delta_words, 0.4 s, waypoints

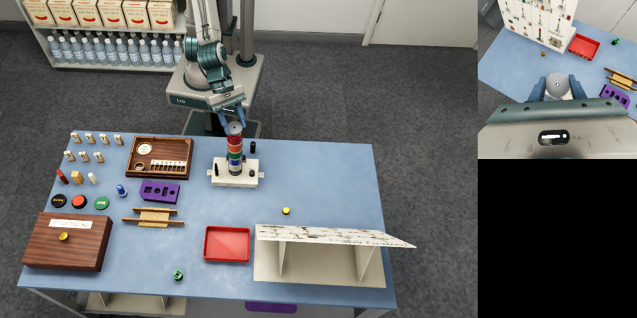R -13 938 714, 29 79 -54, -88 0 -47, 45. Base. Camera 1234, 0 84 54, 100 0 0

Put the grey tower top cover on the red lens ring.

R down 12 tipaway 0 close 10 B500500500
